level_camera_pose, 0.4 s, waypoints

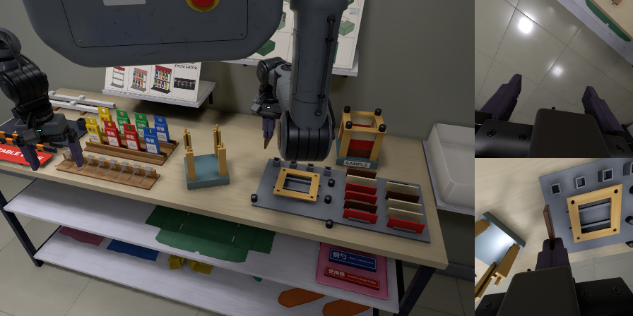R 93 588 889, 1 100 0, 94 -1 -35, 5. L -446 505 645, 0 100 0, 99 0 12, 94. Base. Camera 1555, -1 61 79, 100 1 0
R523647472501600500594499465005 L389626411500600500599500512094 B500500500

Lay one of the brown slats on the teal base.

R489640477500600500599500512000 L388626411
